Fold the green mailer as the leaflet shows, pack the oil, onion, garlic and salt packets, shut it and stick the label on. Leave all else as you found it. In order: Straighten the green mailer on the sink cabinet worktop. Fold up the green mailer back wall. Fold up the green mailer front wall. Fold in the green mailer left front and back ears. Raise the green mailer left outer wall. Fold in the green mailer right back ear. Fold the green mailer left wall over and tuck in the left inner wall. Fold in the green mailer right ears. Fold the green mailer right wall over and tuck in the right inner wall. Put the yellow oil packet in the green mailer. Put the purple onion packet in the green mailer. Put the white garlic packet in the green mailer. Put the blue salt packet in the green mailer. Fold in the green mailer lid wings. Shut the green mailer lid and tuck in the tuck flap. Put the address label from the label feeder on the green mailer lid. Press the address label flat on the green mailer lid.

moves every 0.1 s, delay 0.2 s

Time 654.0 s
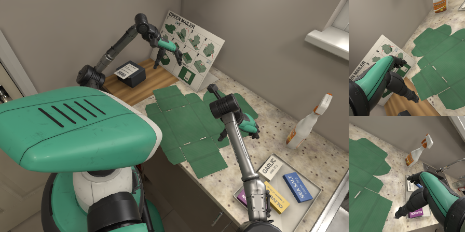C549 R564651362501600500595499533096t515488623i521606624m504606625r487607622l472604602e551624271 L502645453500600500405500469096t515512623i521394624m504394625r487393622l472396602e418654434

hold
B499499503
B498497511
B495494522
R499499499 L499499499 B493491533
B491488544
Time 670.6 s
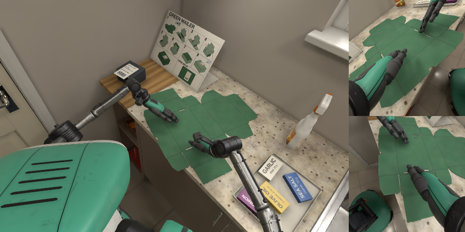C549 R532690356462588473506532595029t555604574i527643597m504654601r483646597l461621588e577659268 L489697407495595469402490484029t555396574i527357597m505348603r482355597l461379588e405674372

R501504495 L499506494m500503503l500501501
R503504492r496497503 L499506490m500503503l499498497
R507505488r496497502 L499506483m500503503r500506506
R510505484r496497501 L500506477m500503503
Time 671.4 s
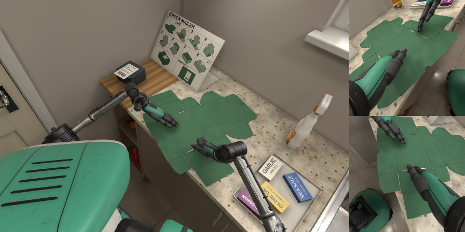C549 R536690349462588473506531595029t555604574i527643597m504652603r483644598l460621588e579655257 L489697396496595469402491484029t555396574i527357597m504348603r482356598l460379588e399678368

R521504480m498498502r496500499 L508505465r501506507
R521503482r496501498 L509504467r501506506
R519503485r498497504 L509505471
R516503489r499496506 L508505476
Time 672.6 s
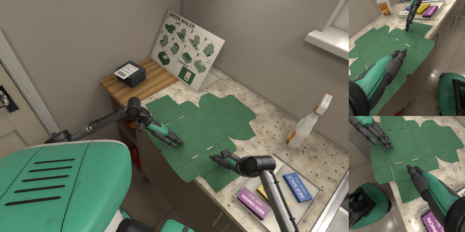C549 R551686337461587471506534594028t555604574i527643597m501651605r480643599l461619590e579647245 L493693371495595469401490486028t555396574i527357597m505349605r483360604l460379588e398682366

R499491545498503500500e496512551 L471498491506507485500m500501500
R499492545499503501500 L471499491506507485500m500501500r500500499
R499491545499503500500 L471498491506507485500m500496495
R498492540499503500500 L474498491505506487500e461494472
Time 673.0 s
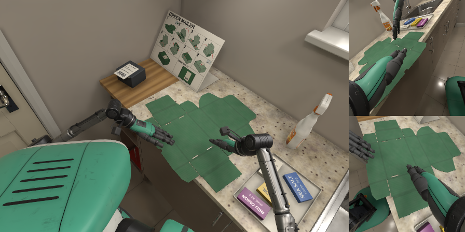C549 R550679356458586470510538592029t555604574i527643597m504653602r482645598l460621588e578654270 L481689368515596477401515496027t555396574i527357597m505352608r482355598l461379588e376684356

R498495524 L485499495503504492500r500501500e477494483
Lr500501500
Lr500496495
hold
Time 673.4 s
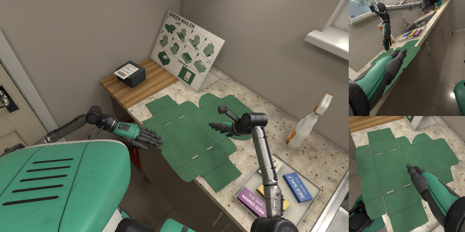C549 R550676369456585469513539591029t555604574i527643597m504653602r482645598l460621588e575654282 L473688366529594481405531504027t555396574i527357597m505350606r483359602l461379588e365682348

hold
L499500500
L498500500m500501500
R500500500 Lm500497496
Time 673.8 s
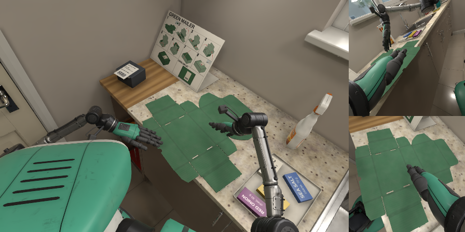C549 R550676369457585470513539591029t555604574i527643597m504653602r482645598l460621588e575654282 L473688366529594481405531504027t555396574i527357597m505350606r483358601l461379588e365682348

Lr500501500
Lr499497496
hold
hold
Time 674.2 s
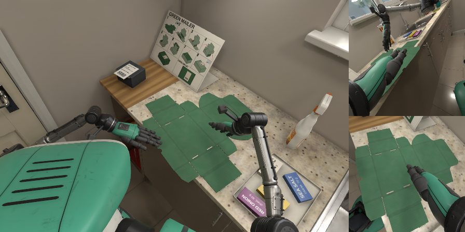C549 R550676369457585470513539591029t555604574i527643597m504653602r482645598l460621588e575654282 L473688366529594481405531504027t555396574i527357597m505351607r483359602l461379588e365682348

R501502506500504500500 L496511495500504500500
R502506515500511500500 L491529489500510500500r500497496l500501501
R502513515500512500500 L490541488500511500500r500501500l499498497
R501522508500507500500 L493543491500508500500r500497496
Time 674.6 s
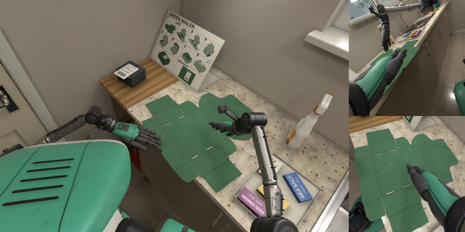C549 R550677371456585471515539591029t555604574i527643597m504653602r482645598l460621588e575655282 L472690365529594480405531506027t555396574i527357597m505350606r482358601l461379588e364682347

R500524503 L499540495500504501500
R500521500 L505536500
R500516500 L511527504
R500513500 L515514506
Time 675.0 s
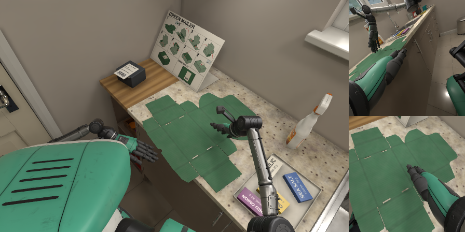C549 R551686375453585476525539589029t555604574i527643597m504653602r482645598l460621588e574658282 L470710361526594477406530518027t555396574i527357597m505350606r483358602l460379588e363687341

R500510499 L518504506l500498497
R500509499 L519501507
L515495506
Rm498499501r497499501 L507487504
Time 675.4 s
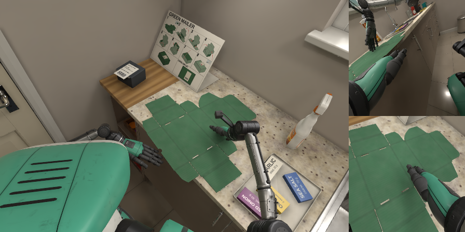C549 R551689375454586478526537589030t555604574i527643597m506654601r484646596l460621588e574659281 L475715363526594477406530518027t555396574i527357597m505350606r483358601l460379588e369690342

Rr497498502 L503478502500499500500
Rr496498502 L504470503500498501500
R500506500496500502500m497499502 L506466504501498502500l499497496
L507465505501498502500l499497495
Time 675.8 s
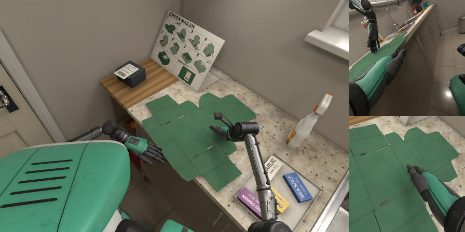C549 R551689375454587479526535590030t555604574i527643597m506654601r484646596l460621588e574659281 L479710364526594477406530517027t555396574i527357597m505350606r483358601l461380589e373690345

Rr496497503 L509463505500498503500r500501500l499497495
R501506499 L510459507500498503500r500497496l499497494
Rm497499501r496497504 L513458509501498503500l499497494
L516458510501498503500l499497494
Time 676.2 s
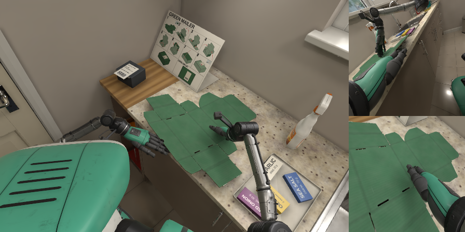C549 R551689375454587480527535590030t555604574i527643597m505654601r483646596l460621588e574659281 L482695366523595479405526514027t555396574i527357597m505350606r483359602l461379588e377687353

Rr496497504 L518460511500498503500l499497494
Rm497498502r495498502 L520462513500498503500l500497494
Rr495497503 L522467514501498503500l500497493
Rm497498503r495496503 L522472515501499502500l499496492
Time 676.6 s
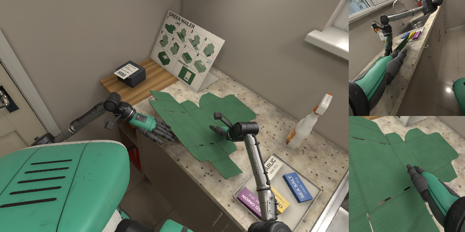C549 R551689375455587480526535590030t555604574i527643597m505654601r483646597l460621588e574659280 L488677369519596480403521512027t555396574i527357597m505350606r483358601l460379587e389681364

Rm497497503r495498502 L521476515501499502500l500498494
Rm497498502r496496503 L522478515501498502500l499497494
Rm497497503r496496504 L517484511
L508493505500499500500l499498497
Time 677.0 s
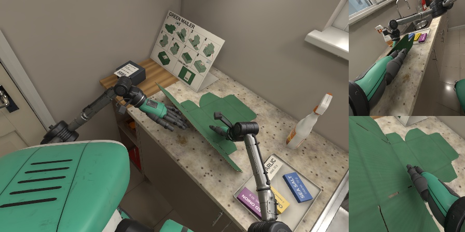C549 R551689375455587480526534590030t555604574i527643597m505654601r482646596l460621588e574659281 L497664375515597482402517510027t555396574i527357597m505350606r483358601l460376582e403673372

Rr496495505 Ll500499499
Ll500499500
Rm497497503 Ll500499501
Ll499500501
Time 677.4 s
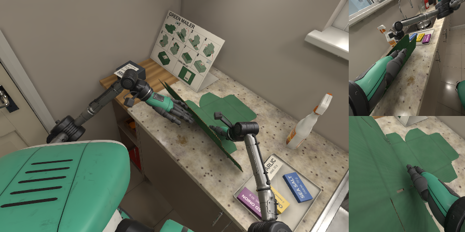C549 R551689376455587480526534590030t555604574i527643597m504654601r482645596l460621588e574659281 L501660378514597482402516508027t555396574i527357597m505350606r483358601l460375579e408669374

Rr496495506 Ll499500501
Rr496494506 L502501502l499500501
Rr496495506 Ll499500501
Rm497497503 L502500502
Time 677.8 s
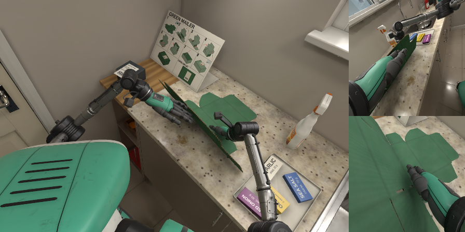C549 R551689376455587480526534590029t555604574i527643597m504653602r482645597l460621588e574659281 L501660378514597482402516508027t555396574i527357597m505350606r483358601l460375581e408669374

hold
Rr496495505 Ll499500501
L499502499
Rm498497504 L489509493500501499500r500501500l499501502
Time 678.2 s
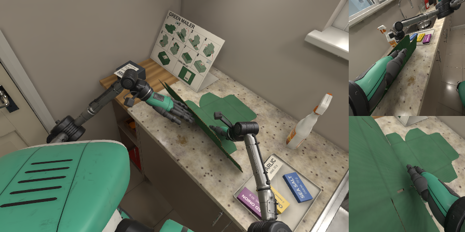C549 R551689376455587480526535590029t555604574i527643597m504653602r482645597l460621588e574659281 L501660378514597482402516508027t555396574i527357597m505350606r483358601l460376583e408669374

R500504498r496495505 L478516486500502498500r499497496l499502502
R500495499m498498503 L470511481501503497500l500502502
R501485497r496495505 L469503483503504497500
R505474488 L483504506504504497500l500499499
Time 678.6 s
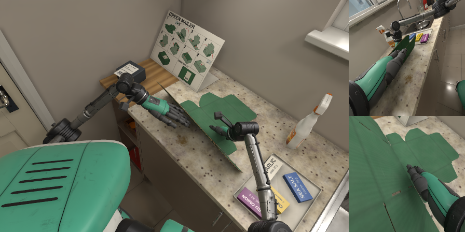C549 R551689376455587480526535590029t555604574i527643597m504653602r482645597l460621588e574659281 L496664375516597482402518510027t555396574i527357597m505350606r483360603l460378586e402673372

R510469478m501501498r502502498l500499500 L500509532504504497500l500498498
R515471469m502502497r503504496 L508512545504505497500r500497496
R518475464r503504496 L509513547505505498500
R522485467502499496500l499504495e510486464 L509514546505504498500l500499499
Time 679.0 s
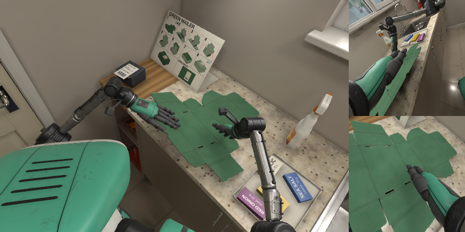C549 R553679370453585477526538589028t555604574i527643597m502651605r479641602l460621588e576656279 L489666378520597486404522516027t555396574i527357597m505350606r482358601l460377586e394675369

R524495474506498491500r501501499 L512514543505503497500
R524505483509498488500 L521518533504503497500l500499499
R522513490510497487500 L531523521503502498500
R521517495510497487500 L537526508m500501500
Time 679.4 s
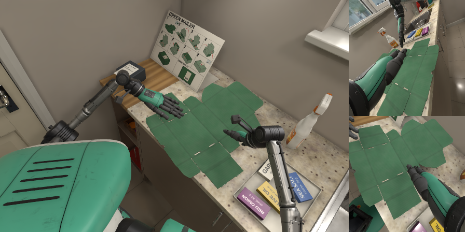C549 R562673357459589481528532591029t555604574i527643597m504653602r482645598l461620589e580651264 L495672398524597491406525524027t555396574i527357597m505350606r483358601l460376584e402673371

R521519497511498487500 L536529498m500497496
R520519497511498487500 L520531493
R519519497511498486500 L502534491
R519520499511498486500 L491535492
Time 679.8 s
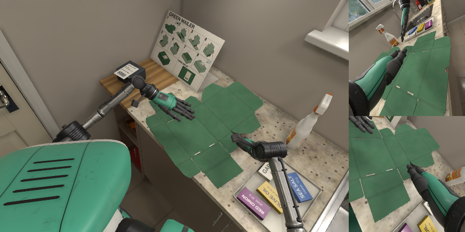C549 R572680354479598494529512595029t555604574i527643597m504653602r482645598l460620588e579648251 L509683403525597492407526526026t555396574i527357597m505352608r483358601l460376584e413674371

R519522500511498486500 L487533493
R520523501511498486500 L491528495
R520524502511498487500 L495523497
R519525506509498488500 L498520498
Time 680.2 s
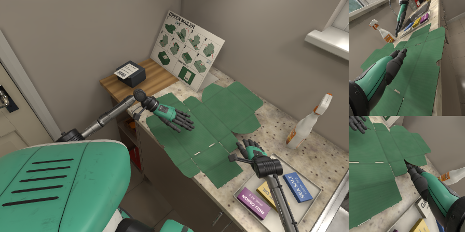C549 R582689354501600509526491596029t555604574i527643597m504653602r482645598l460620588e578644241 L507698400525596493407526526027t555396574i527357597m505350606r483358601l460376584e409682366

R517526511507498490500 L499518499
R512524518505499495500 L499511499
R508520520 L499505499500500501500m500498497
R505512513 Lm500502502r500497496
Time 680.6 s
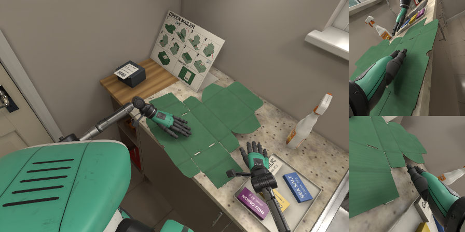C549 R591701358519596523519474595029t555604574i527643597m504653602r482645598l460620588e578648241 L506707399526596493407527526028t555396574i527357597m505348604r483358601l460376584e406686363

R502504505 Lm500499498
Lm500499497r500498496
Lm500499497r500497495
Lm500499497r500497495
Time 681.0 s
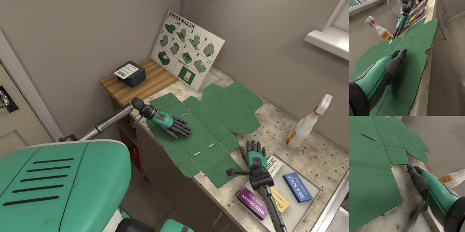C549 R593705363519595524519473594029t555604574i527643597m504653602r482645598l460620588e578651245 L506708399527596493407528526029t555396574i527357597m504347603r483357600l460376584e406686363

Lm500499497r500498495
R501500500 Lm500499497r500498495
Lm500502499r500500498
Lm500501498r500500501
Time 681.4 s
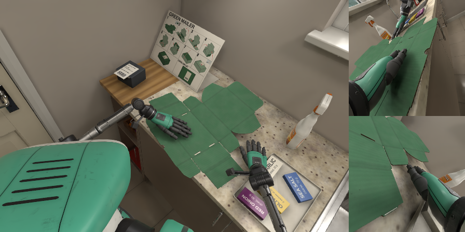C549 R593705363519595524519472594029t555604574i527643597m504653602r482645598l460620588e578652244 L506708399526596493407527526030t555396574i527356597m504345600r483355596l460376584e406686363

Lr500502504
Lm501500500r500501502
Lm500501503
R503500507 L500502500m500500503
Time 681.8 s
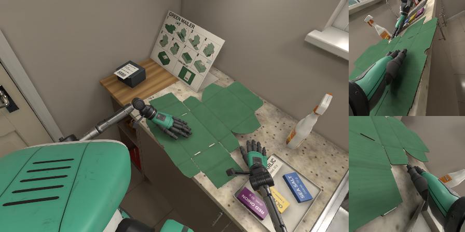C549 R593705363519595524519472594029t555604574i527643597m504653602r482645598l460620588e578652244 L506708399525596493407526526030t555396574i527356596m504346598r483355597l460376584e406686363

R508501519 L499506500m500502504
R511501528500501500500 L499510499m500501502
R513501531 L499513499i501501502
R512501531500501499500 L498513499i501502503m500502503
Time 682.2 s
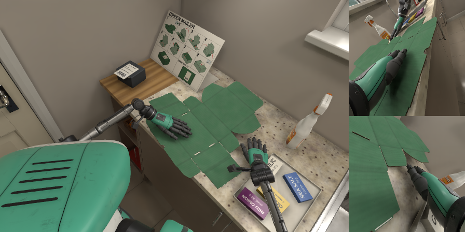C549 R596706368519595524520473594029t555604574i527643597m504653602r482645598l460620588e578654248 L505709399526596493407527526031t555396574i526355595m504345599r482354596l460376584e406686363

R511502529
R510497526499500501500e497504528 Li501504505
R509487523497498503500 Lm501505507
R504473515496495506500 Li501505506m501506508r500504506
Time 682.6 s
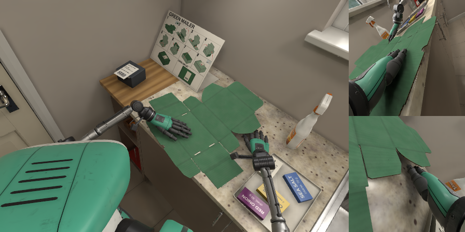C549 R601706380519596523521474594029t555604574i527643597m504653602r482645598l460620588e577661261 L505711399529596493408530525034t555396574i526353592m504342595r482352593l460376584e405687362

R495461504496492511500 Lm501507509r500505506
R487456495497491514500 Li502506507m501509511r500506507
R480460491499490515500t499500500 Li501507508m501510512r500505506
R475466489501490515500 Li502508509m501511512r501507508
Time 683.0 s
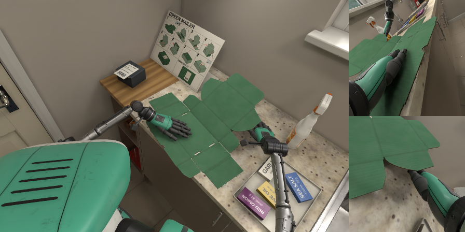C549 R601693385505598518515481597029t555604574i527643597m504653602r482645598l460620588e577658270 L505710399529595493408530525033t555396574i526353593m504342597r482352594l460376584e405687362

R473473487502490515500t499501500 L499509499i501508509m501511512r501507508
R471480485502489515500 Li501509509m501511512
R470485483500489515500 Lm501511512r501507507
R468489482498488515500t503499500 Lm501511512
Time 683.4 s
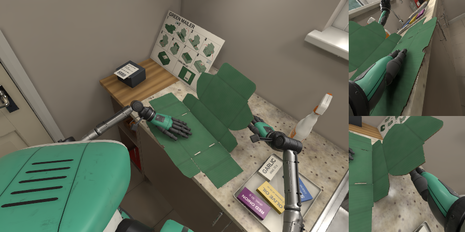C549 R587679379478596520502480598028t553605575i527643597m504653602r482645598l460620588e578655266 L506710399530595493408531525031t555396574i526356596m504345600r482354597l460376584e405687362

R467494480496488514500t502499500 Li502508508m501511512
R467499479495489514500 Li502508509
R468503479493489513500t503499500e501500494
R470508480490490512500t505498500 Li501508508m501511511r501506506
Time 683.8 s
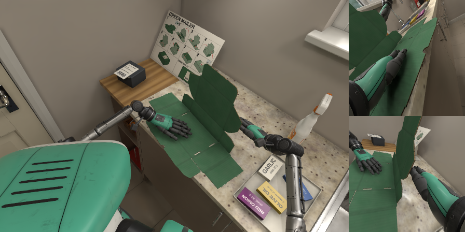C549 R573676371458590512491483598028t552605575i527643597m504653602r482645598l460621588e579656263 L506710399530595493408531525030t555396574i527357596m504345601r482355598l460376584e405687362

R471512480489490511500t505498500
R471519483489491507500t505498500 Lm501511511
R473528489490492499500 Lr501506506
R479530495494493494500
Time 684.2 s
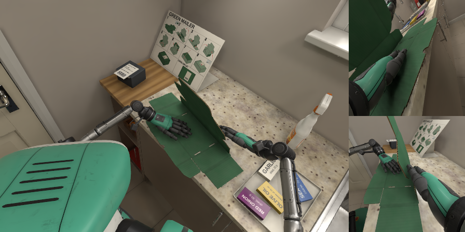C549 R559679361443582493478493597029t556604574i527643597m504653602r482645598l460621588e578657261 L506709398531595493408531525029t555396574i527357597m504346601r482356598l460376584e405688362

R488523498499495494500t499500500
R495514500501497495500t497501500
R498508500 Li501507507
R498506500i500497504 Lm502511511r501505506
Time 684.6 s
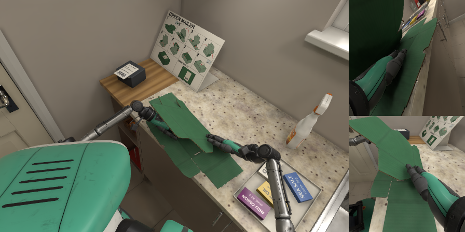C549 R552689359449585485470499596033t557603574i527646594m504656598r482645598l460621588e578659261 L506709398530595493408531525029t555396574i527357597m504346601r482356598l460376584e405687362

hold
Ri499496505 Lr501504505
R502496501497500502500i499495506m500496505 Li502506507
R509482503496503507500
